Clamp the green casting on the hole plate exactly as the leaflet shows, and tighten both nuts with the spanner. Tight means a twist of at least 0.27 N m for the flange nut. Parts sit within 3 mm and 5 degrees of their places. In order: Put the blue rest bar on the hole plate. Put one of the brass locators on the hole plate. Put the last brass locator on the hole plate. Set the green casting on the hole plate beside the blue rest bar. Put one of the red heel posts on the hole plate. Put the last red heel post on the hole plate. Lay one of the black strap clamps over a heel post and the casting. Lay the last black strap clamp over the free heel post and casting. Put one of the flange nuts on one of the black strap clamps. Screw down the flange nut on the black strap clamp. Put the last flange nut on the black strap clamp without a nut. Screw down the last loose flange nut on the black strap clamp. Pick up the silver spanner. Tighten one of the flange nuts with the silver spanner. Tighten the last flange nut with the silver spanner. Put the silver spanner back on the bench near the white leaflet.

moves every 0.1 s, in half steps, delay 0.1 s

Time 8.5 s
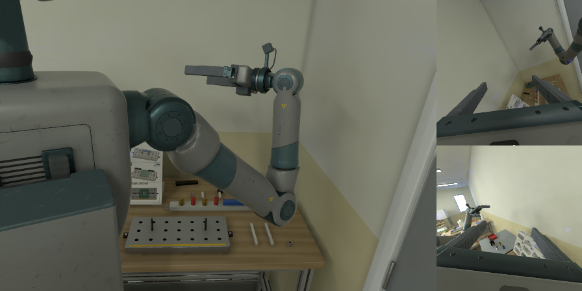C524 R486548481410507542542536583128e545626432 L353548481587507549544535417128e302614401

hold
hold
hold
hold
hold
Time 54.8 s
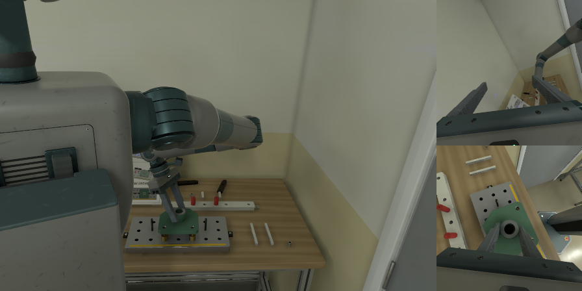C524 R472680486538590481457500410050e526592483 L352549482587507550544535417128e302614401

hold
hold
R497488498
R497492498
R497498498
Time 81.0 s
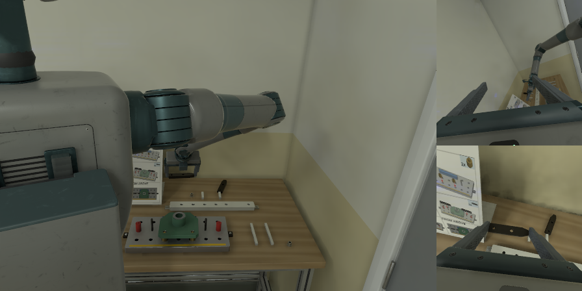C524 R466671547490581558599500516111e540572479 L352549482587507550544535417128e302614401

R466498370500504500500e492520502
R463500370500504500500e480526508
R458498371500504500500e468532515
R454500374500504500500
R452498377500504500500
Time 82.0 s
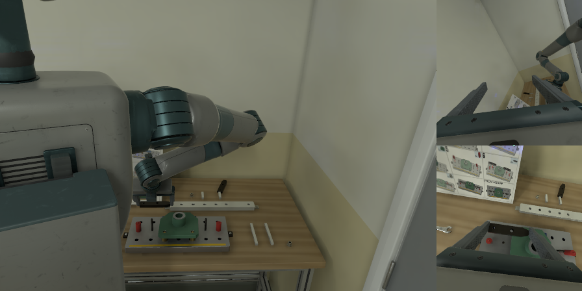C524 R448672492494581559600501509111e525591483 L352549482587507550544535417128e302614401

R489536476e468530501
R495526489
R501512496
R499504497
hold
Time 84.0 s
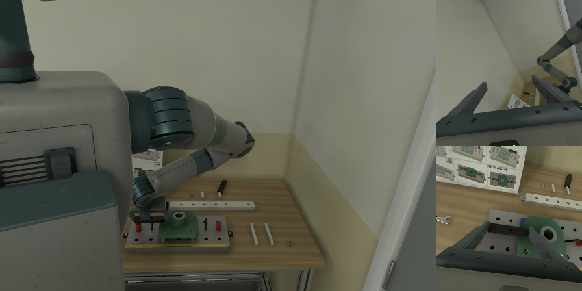C524 R445683486495581559600500508111e519600483 L352549482587507550544535417128e302614401

R501514498
R501508498
R501502498500500500500
hold
hold
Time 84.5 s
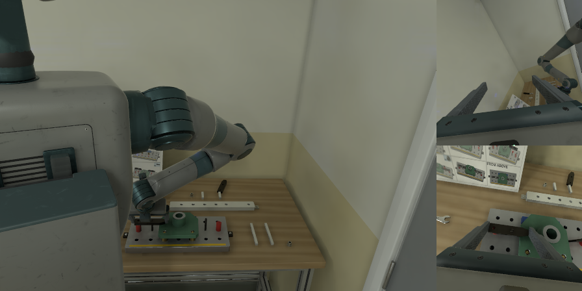C524 R445686486494580559600501508111e519601482 L352549481587507550544535417128e302614401

R501502498499500497514
R501502498499500497510
hold
hold
hold
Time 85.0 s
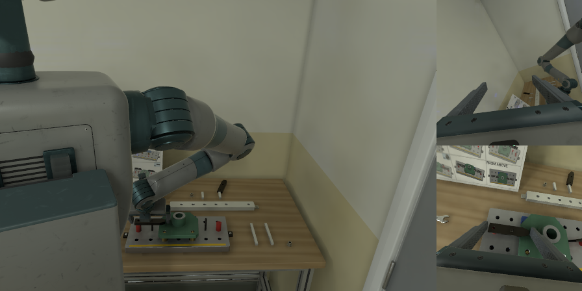C524 R445686486496581559600500508121e518601482 L352549482587507550544535417128e302614401

hold
R499486497
R503468499
R511442512499502502500
R526428529497506501500
R545434556496508499500
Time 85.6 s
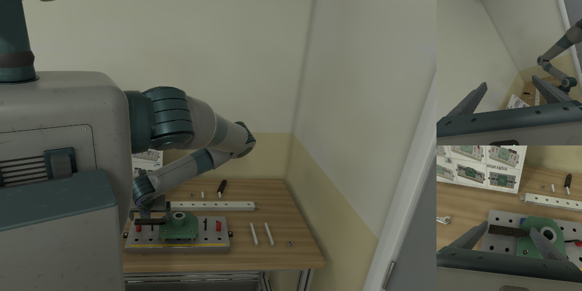C524 R446681487496581559600500508121e520598483 L352549482587507550544535417128e302614401

R560454576496508499486
R571476592496510499500e576422483
R575488597496510499484e569430479
R576496598494510501500e561436476
R576498598494508501484
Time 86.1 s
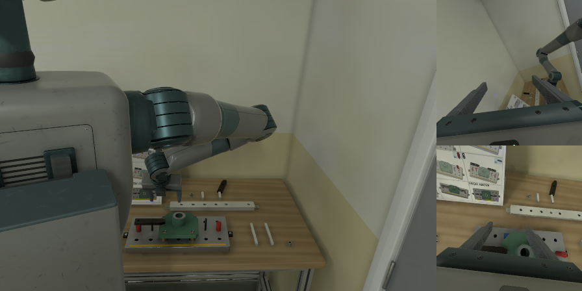C524 R459672504500583556600500501091e535582480 L352549482587507550544535417128e302614401

R576498598496508499500
R576496598496510499484
R576496596496510499500
R575496597496510502486
R575498597496508502500
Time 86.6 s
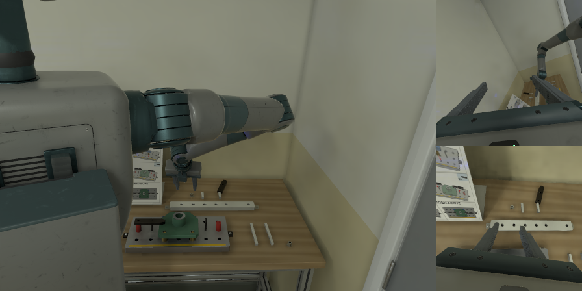C524 R477672527504585552600500494059e546572475 L352549482587507550544535417128e302614401

R576498598497510501500
R575496597496510499500
R575496597496510499500
R573500596497508501500
R573508596497508501500e477500521
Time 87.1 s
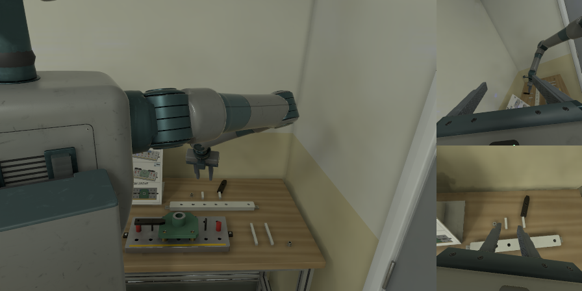C524 R494673550507588548599500486045e548568473 L352549482587507550544535417128e302614401

R571522592497510501500e463508531
R568538586497510501500
R553554569497508501500
R538564547497506501500
R521558526498506499500
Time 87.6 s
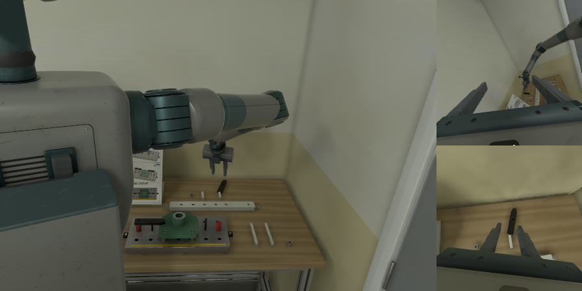C524 R511681572509589544598501479045e538573480 L352549482587507550544535417128e302614401

R511546509
R503532499
R502522497500502500500
R501514496
hold
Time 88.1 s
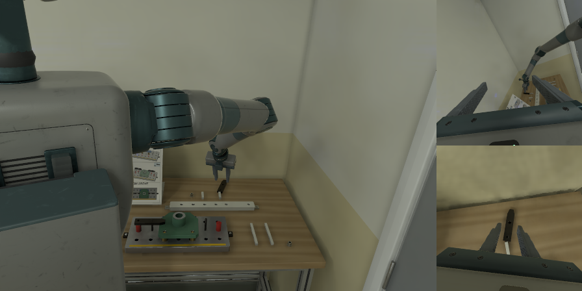C524 R513690574510590543597500477045e534577482 L352549482587507550544535417128e302614401

hold
hold
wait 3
R498494496
hold
hold
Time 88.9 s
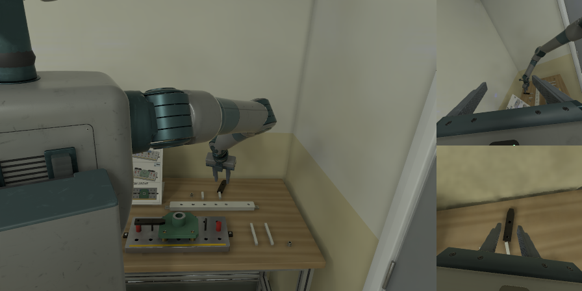C524 R513691574510590543597500476045e534578483 L352549482587507550544535417128e302614401

hold
R502510504
R504524512501502498500
R503538517
R502542518
R503534517
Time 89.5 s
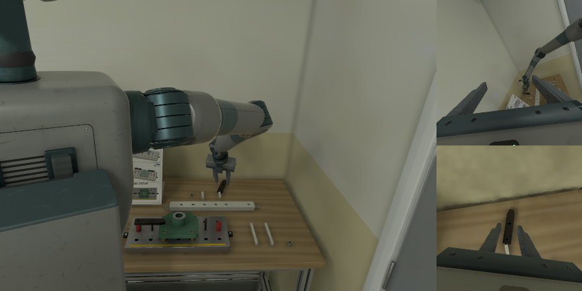C524 R514695576511590543597500476045e530581484 L352549482587507550544535417128e302614401

R503524509
R502510504
R501502498
hold
hold
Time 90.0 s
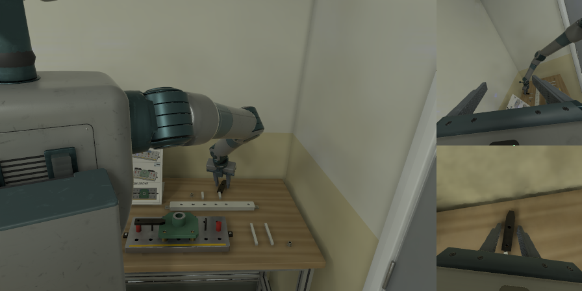C524 R515701579511590543597500475045e525586485 L352549482587507550544535417128e302614401

R498496496500500500460
R498496496500502500460
R499496497500502500460
R499496497500500500490
R499496497500500500490
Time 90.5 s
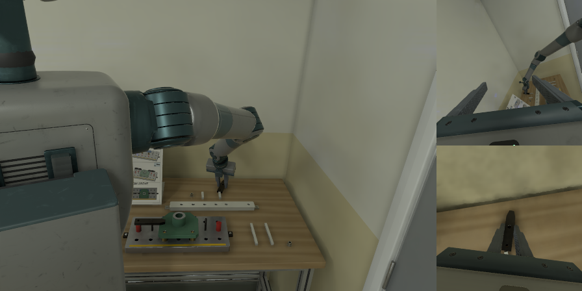C524 R515701579511590543597500475026e525586486 L352549482587507550544535417128e302614401

R499496494500500500490
hold
hold
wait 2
R499496497
hold
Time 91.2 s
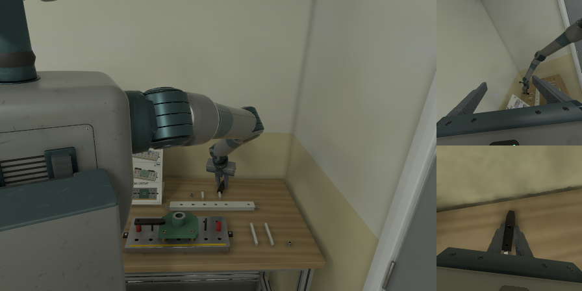C524 R515701579511590543597500475026e525586485 L352549482587507550544535417128e302614401

hold
hold
R499484494500504500500
R501472496500512500500
R502460494500526500500
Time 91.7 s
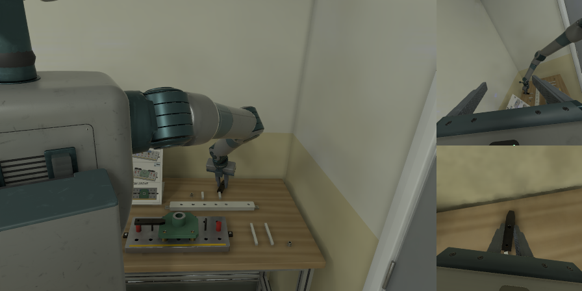C524 R515700579512590542596500473026e525586485 L352549482587507550544535417128e302614401

R503452492500542500500e488476514
R502444487500556500500
R505440482501564498500
R503440473501568498500
R502442468500570500500
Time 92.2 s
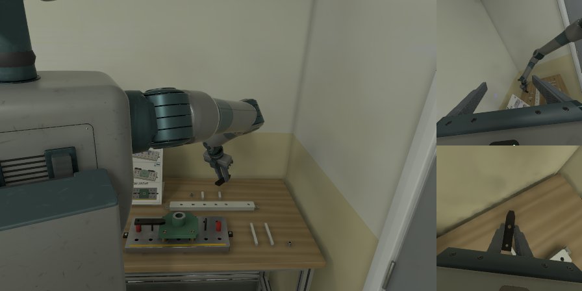C524 R516688576529590534576500435026e524579488 L352549482587507550544535417128e302614401

R501444462500572500500
R499450454500572500500
R496454447500572500500e473488518
R495460442500572500500e475488517
R493464438498572499500
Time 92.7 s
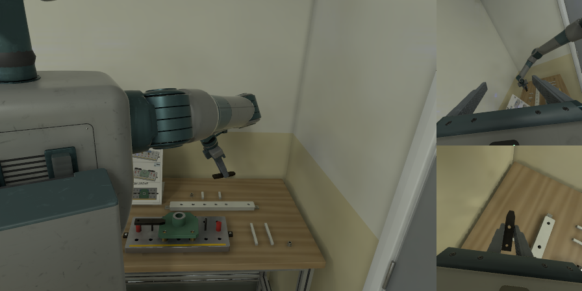C524 R516679568541590516535500407026e523576490 L352549482587507550544535417128e302614401

R493470435498570499500
R492474432500570500500
R490478431500572500500
R489482430500572500500
R489486430498572499500
